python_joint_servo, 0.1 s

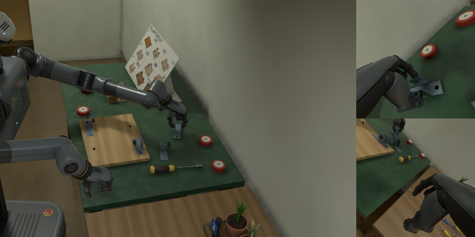R joints 101 118 -106 127 105 -43 -7, 492 -371 943, 1 0 -100, 87 49 0, 37, tips 17 9 123, 27 83 125, 6 44 75, -13 40 66. L joints 59 26 -40 60 28 -69 46, 785 168 852, 3 1 -100, -99 -16 -3, 20, tips 12 -20 123, 25 -68 124, 6 -44 71, -13 -40 62. Torso joints 555. Base. Camera 644 -1416 2022, 7 81 -58, 100 -2 9
right.servo_j([1.767, 2.065, -1.847, 2.222, 1.829, -0.749, -0.117])
right.gripper.move(0.037)
right.move_thumb(0.017, 0.009, 0.123)
right.move_index(0.027, 0.083, 0.125)
right.move_middle(0.006, 0.044, 0.075)
right.move_ring(-0.013, 0.040, 0.066)
left.servo_j([1.029, 0.453, -0.699, 1.054, 0.482, -1.199, 0.794])
left.gripper.move(0.020)
left.move_thumb(0.012, -0.020, 0.123)
left.move_index(0.025, -0.068, 0.124)
left.move_middle(0.006, -0.044, 0.071)
left.move_ring(-0.013, -0.040, 0.062)
torso.move(0.555)
base.move(0.000, 0.000, 0.000)

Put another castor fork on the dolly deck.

right.servo_j([1.767, 2.066, -1.847, 2.223, 1.828, -0.749, -0.118])
right.gripper.move(0.038)
right.move_thumb(0.017, 0.010, 0.123)
left.servo_j([1.055, 0.464, -0.680, 1.076, 0.497, -1.244, 0.781])
left.gripper.move(0.007)
left.move_thumb(0.021, -0.039, 0.119)
left.move_index(0.023, -0.049, 0.118)
left.move_middle(0.006, -0.044, 0.068)
left.move_ring(-0.013, -0.040, 0.059)
